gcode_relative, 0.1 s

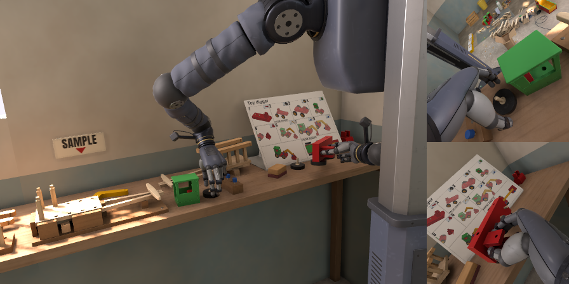R 403 -24 94, 61 75 -26, 77 -64 -3, 24, tips 16 26 124, 24 65 125, 7 65 126, -10 43 56, -22 42 51. L 325 404 29, 0 0 -100, 96 26 0, 74, tips 15 -2 125, 24 -91 125, 6 -92 125, -10 -40 66, -22 -40 60. Base. Camera -732 455 443, 97 -6 -24, -8 -99 -7

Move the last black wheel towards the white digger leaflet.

T1 G91 G1 X0.0 Y0.0 Z0.0 A0.0 B0.0 C0.0 S8.4
T2 G91 G1 X0.1 Y0.2 Z-4.7 A0.0 B0.0 C0.0 S74.3
